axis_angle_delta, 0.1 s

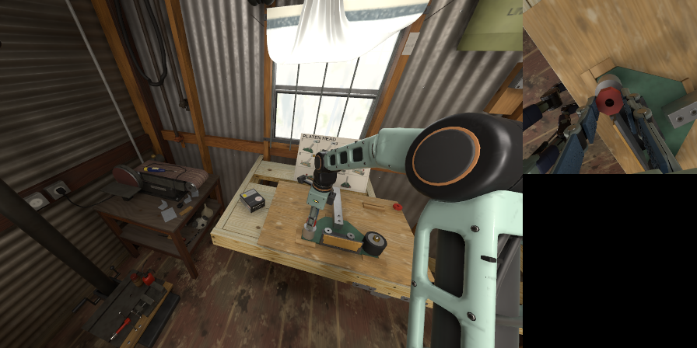R 494 250 127, 1 1 -100, 100 1 1, 36. Base. Camera -5 181 689, 69 43 -58, 53 -85 0

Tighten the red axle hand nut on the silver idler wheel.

position: -0.1 0.5 0.3; rotation: 0.05 0.03 -1.00 26.5; gripper: 2.6
base: 0.0 0.0 0.0
